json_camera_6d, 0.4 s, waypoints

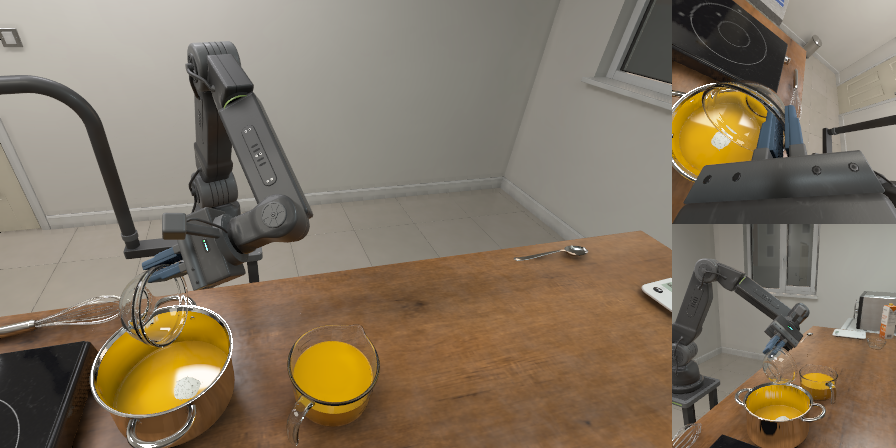R -240 62 515, -92 38 12, -36 -92 13, 7. Camera 1487, 4 -83 -56
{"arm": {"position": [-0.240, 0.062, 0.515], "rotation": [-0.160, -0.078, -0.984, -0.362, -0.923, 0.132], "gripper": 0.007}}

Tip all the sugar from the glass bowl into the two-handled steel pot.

{"arm": {"position": [-0.227, 0.058, 0.527], "rotation": [-0.506, -0.165, -0.846, -0.492, -0.751, 0.441], "gripper": 0.000}}
